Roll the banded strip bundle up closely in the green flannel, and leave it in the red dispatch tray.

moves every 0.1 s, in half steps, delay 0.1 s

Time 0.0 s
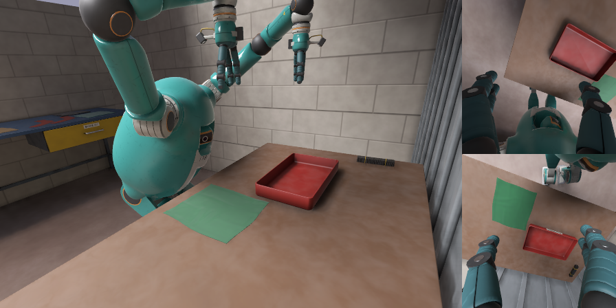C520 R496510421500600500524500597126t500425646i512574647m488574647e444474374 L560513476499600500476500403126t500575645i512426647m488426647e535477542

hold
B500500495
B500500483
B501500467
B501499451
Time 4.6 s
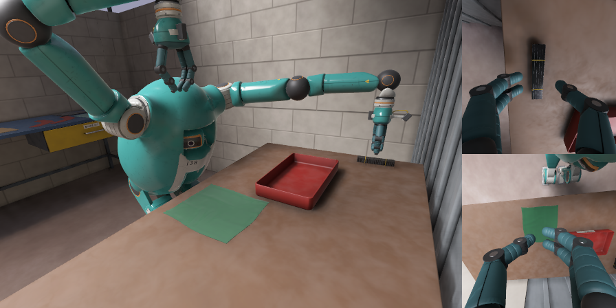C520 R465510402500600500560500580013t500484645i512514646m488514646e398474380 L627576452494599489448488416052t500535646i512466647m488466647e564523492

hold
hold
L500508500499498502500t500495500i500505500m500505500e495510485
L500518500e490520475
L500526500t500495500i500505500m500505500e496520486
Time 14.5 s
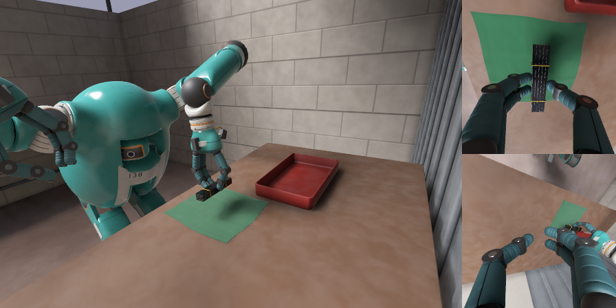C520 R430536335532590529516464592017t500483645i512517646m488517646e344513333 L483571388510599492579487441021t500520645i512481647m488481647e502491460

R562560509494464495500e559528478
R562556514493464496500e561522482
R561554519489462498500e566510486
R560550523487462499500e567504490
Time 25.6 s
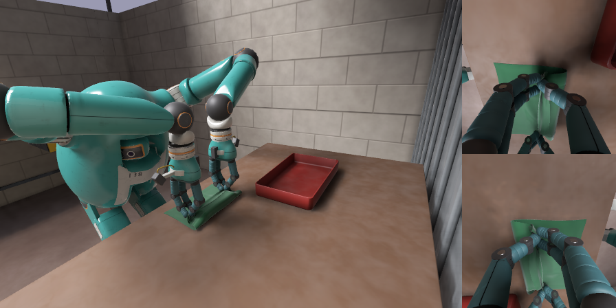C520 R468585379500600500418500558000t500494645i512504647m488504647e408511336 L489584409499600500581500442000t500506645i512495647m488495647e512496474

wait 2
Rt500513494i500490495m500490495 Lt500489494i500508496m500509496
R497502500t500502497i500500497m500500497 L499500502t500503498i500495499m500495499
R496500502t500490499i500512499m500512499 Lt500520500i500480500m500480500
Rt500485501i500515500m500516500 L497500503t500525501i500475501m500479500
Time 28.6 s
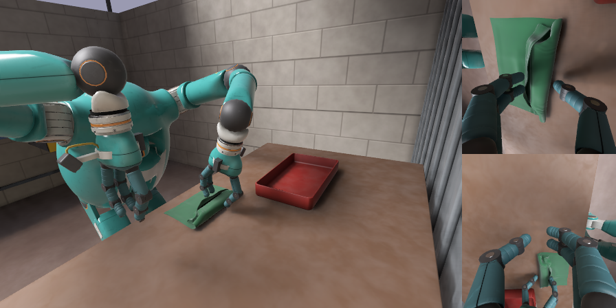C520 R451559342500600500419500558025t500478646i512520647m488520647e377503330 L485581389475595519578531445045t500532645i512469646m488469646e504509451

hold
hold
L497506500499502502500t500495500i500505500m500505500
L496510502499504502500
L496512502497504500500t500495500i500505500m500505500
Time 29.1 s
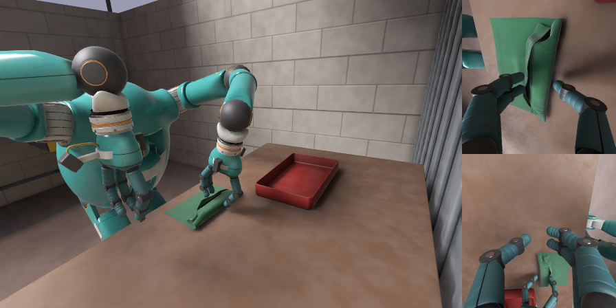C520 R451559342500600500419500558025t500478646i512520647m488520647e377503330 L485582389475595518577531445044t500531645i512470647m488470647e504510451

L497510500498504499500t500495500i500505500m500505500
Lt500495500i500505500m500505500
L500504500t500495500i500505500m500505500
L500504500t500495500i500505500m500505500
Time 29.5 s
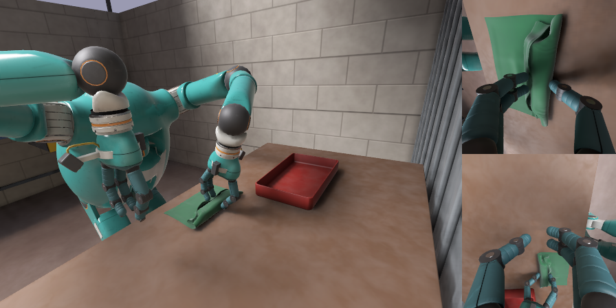C520 R451559342500600500419500558025t500478646i512520647m488520647e377503330 L484584389475595518576531443031t500525645i512476646m488477646e504510451

L500504500t500495500i500505500m500505500
L500504500t500495500i500505500m500505500
L499506502t500500499i500506500m500506500
R500500500 L499508502t500500499i500502499m500507499
Lt500496499i500504499m500504499
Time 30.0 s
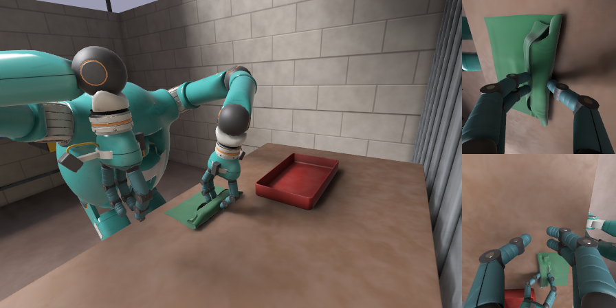C520 R451559343500600500419500558025t500478646i512520647m488520647e377503330 L484584389475595518576531443026t500523646i512479648m488480648e504511451

Lt500490498i500507498m500507498
Lt500485496i500511497m500510496
Lt500484495i500512496m500512496
L497504503494500492500
L493504505488500484500t500486495
L489502506481500476500
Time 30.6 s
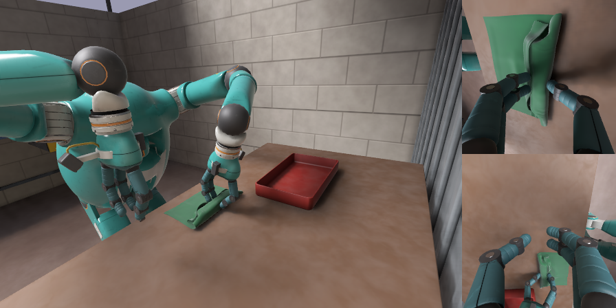C520 R451559343500600500419500558025t500478646i512520647m488520647e377503330 L484584389477596517577528442024t500521645i512479647m488479647e505509452

L488500508480500472500
L488500508477500469500e493446523
L488502508475502470500e487446518
L486502509475502470500
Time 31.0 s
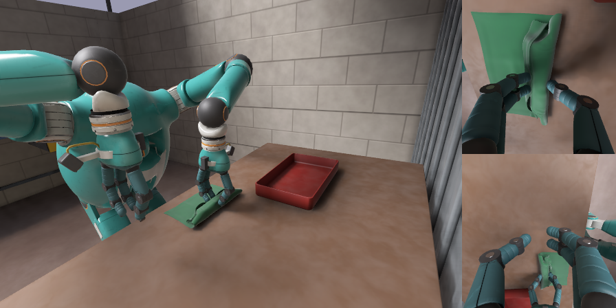C520 R451559343500600500419500558025t500478646i512520647m488520647e377503330 L483583390497600502580504440024t500521645i512479647m488480647e505500457

L486502509477500469500
L488504508477500469500
L486506507478500470500
L488508508478500470500
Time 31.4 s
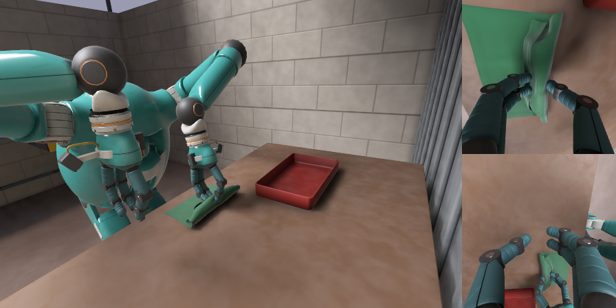C520 R451559343500600500419500558025t500478646i512520647m488520647e377503330 L481582392519597485577475441019t500518644i512482646m488482646e500489459

L491512508478500470500i500507498e476490479
L492514506477500469500m500507498e485508474
L492514506477500469500t500495499i500505499m500505499
L492514506478500473500t500498501i500502500m500502500
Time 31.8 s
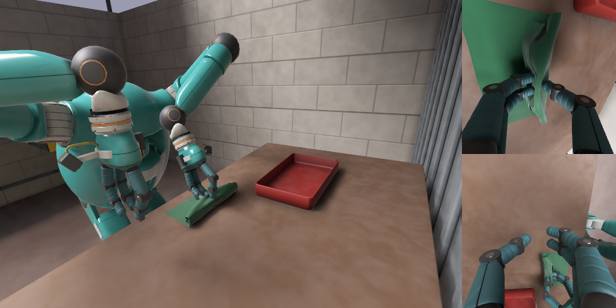C520 R451559343500600500419500558025t500478646i512520647m488520647e377503330 L479583393540586469569450447010t500514643i512486645m488486645e495486455

L493512505482500479500t500500501i500500501m500500501e484520467
L497510503489500488500t500498500e494520479
L500508500i500501500m500501500e502514491
Lt500495499i500502499m500502499
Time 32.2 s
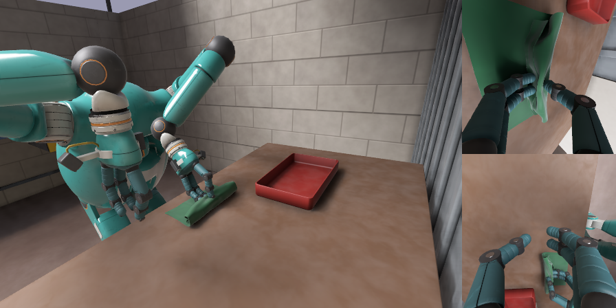C520 R451559343500600500419500558025t500478646i512520647m488520647e377503330 L478584394553574459559433455012t500516644i512486646m488487646e491488449

Lt500494499i500503499m500503499
hold
L500506500500500500500t500500499i500498500m500497500
L500504500t500509500i500489501m500488501
L499502502t500516501i500483501m500482501
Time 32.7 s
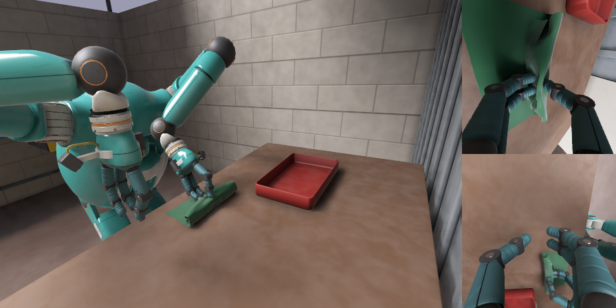C520 R451559343500600500419500558025t500478646i512520647m488520647e377503330 L478584394553574458559432456011t500515644i512487645m488488645e491489449

L499498502t500516501i500485501m500484501
L497494503503498503500t500510501i500490501
L497494503506500508500i500492501m500492501
L500494500512500516500t500501500i500493501m500493501
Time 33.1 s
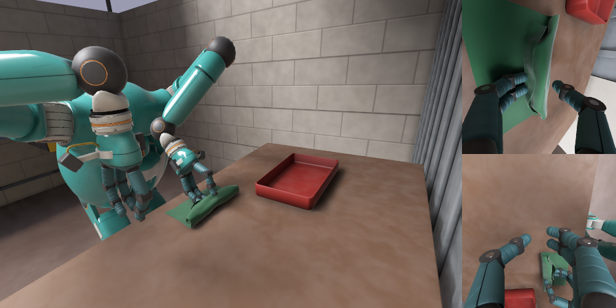C520 R451559343500600500419500558025t500478646i512520647m488520647e377503330 L478583395553574459559433455041t500532645i512473646m488473646e491488449

L504494498520500523500i500494500
L507496498522500527500i500498500
L507496495522500530500i500501500m500501500
L510498495522498530500i500502500
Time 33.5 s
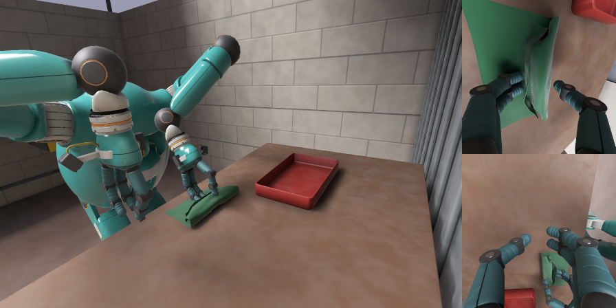C520 R451559343500600500419500558025t500478646i512520647m488520647e377503330 L478582395541586469568449448048t500532645i512467647m488467647e496487455

L510498495523500528500i500502500e521514516
L512502492523500528500e519520509
L514502491522500530500
L514506491522500530500
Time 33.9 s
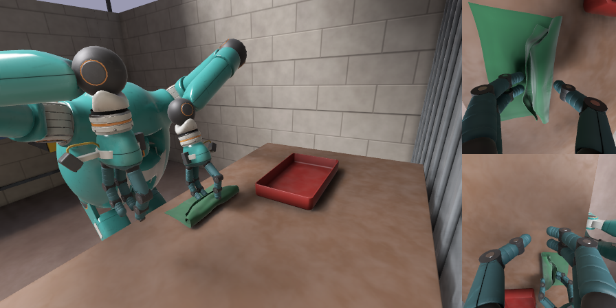C520 R451559343500600500419500558025t500478646i512520647m488520647e377503330 L479582394521597485577474442047t500533645i512468647m488468647e501491459

L512510492522500530500
L511516494520500526500
L504516498517502523500
L480492514512502516500
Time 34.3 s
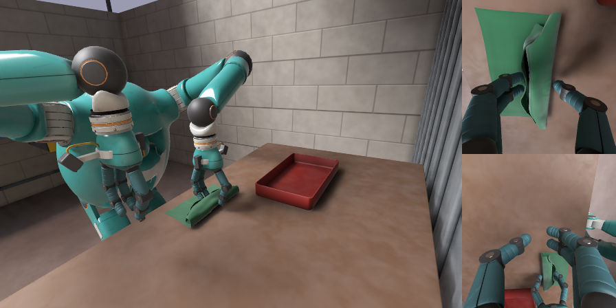C520 R451559343500600500419500558025t500478646i512520647m488520647e377503330 L481584392500600501580500440047t500533645i512469647m488468647e505500458

L455464533508500509500
L442464542505500507500
L443482544506500508500t500499500
L474494520508500509500
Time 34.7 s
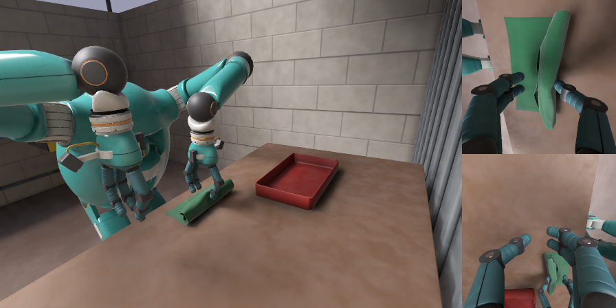C520 R451559343500600500419500558025t500478646i512520647m488520647e377503330 L473580398491599507579512440048t500533645i512469647m488468647e506499459

L508496494509500514500
L528502480512500516500
L533510478514500517500
L523516483511500515500
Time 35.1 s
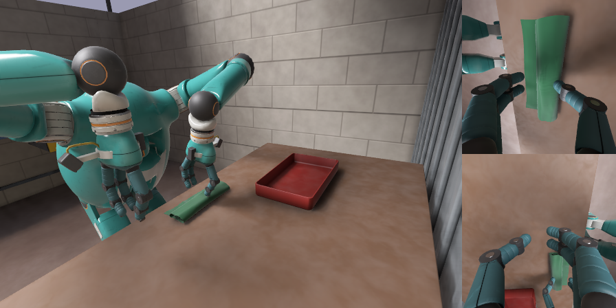C520 R451559343500600500419500558025t500478646i512520647m488520647e377503330 L472579399481597514577523441047t500532645i512469647m488468647e507502459

L511518491508500509500
L505512497
L504506498502500501500
hold
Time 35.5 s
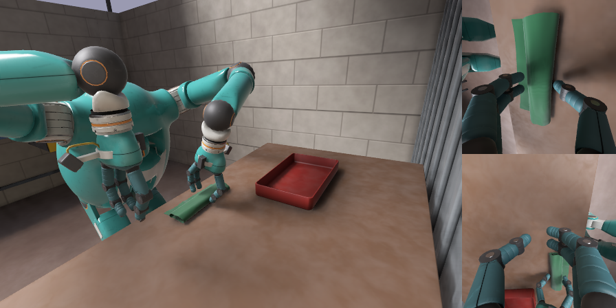C520 R451559343500600500419500558025t500478646i512520647m488520647e377503330 L475582396474594520575533443047t500532645i512469647m488468647e507508455

L500502500
hold
hold
L495504503500498500500t500496500i500504500m500505500
L492506506498496499500t500495500i500505500m500506500
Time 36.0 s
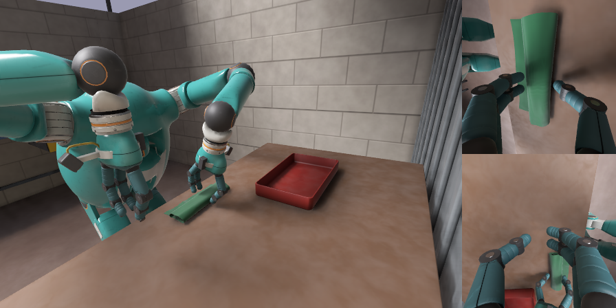C520 R451559343500600500419500558025t500478646i512520647m488520647e377503330 L475582396474594521575533443047t500532645i512469647m488468647e507508455

L492506506t500495500i500505500m500506500
L493504505498498499500t500495500i500505500m500506500
L495506503t500495500i500505500m500506500
Lt500495500i500505500m500506500
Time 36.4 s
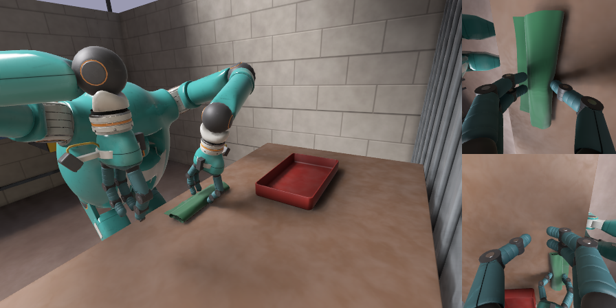C520 R451559343500600500419500558025t500478646i512520647m488520647e377503330 L474583397474595519576532444035t500527645i512474647m488475647e507508456

L500504500t500495500i500505500m500506500
L500504500t500495500i500505500m500506500
L500504500t500495500i500505500m500507499
L500506500t500499500i500506500m500508499
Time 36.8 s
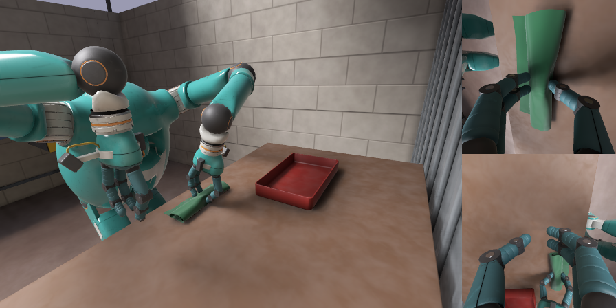C520 R451559343500600500419500558025t500478646i512520647m488520647e377503330 L474584397474595519577532444027t500523646i512479647m488480648e507508456

Lt500499499i500507499m500503499
Li500508499
L500506500t500495498i500504498m500505498
Lt500490497i500508497m500508497
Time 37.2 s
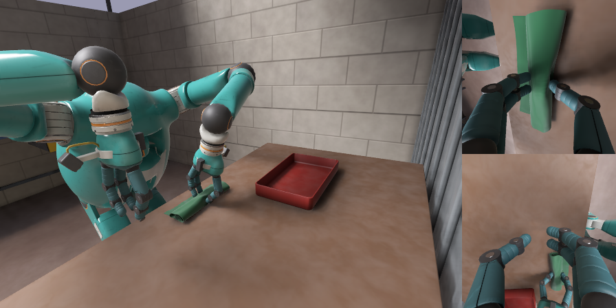C520 R451559343500600500419500558025t500478646i512520647m488520647e377503330 L474584398474595519577532444027t500524646i512480648m488480648e507508456

Lt500486496i500512496m500512496
L496502502494500492500t500484495i500513496m500514496
L495500503488500484500e495464512
L492498506481500476500m500513496
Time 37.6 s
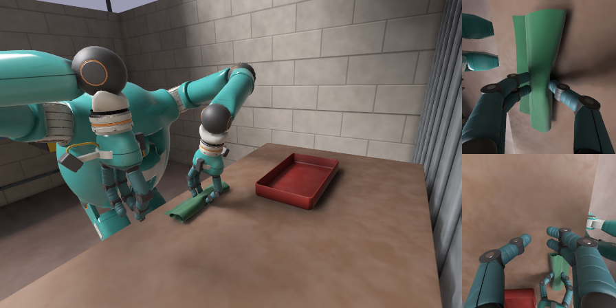C520 R451559343500600500419500558025t500478646i512520647m488520647e377503330 L473584398476595518577530444026t500524646i512480647m488481647e507507457

L489498506478500470500
L488498508477500469500
L488498508478500470500
L486498507478500470500
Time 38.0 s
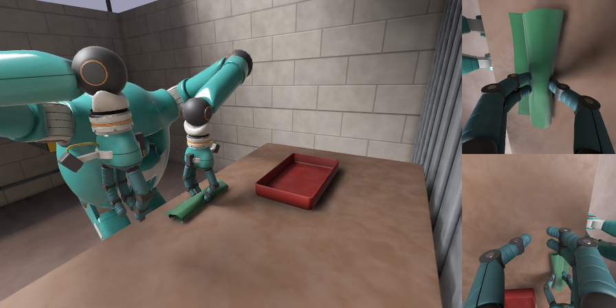C520 R451559343500600500419500558025t500478646i512520647m488520647e377503330 L472583399496600503581505441025t500524646i512481647m488481647e505497460

L486498507478500470500
L486498507478500470500
L488500508477500469500
L489504506478500467500t500490497i500507498m500508498e473488476
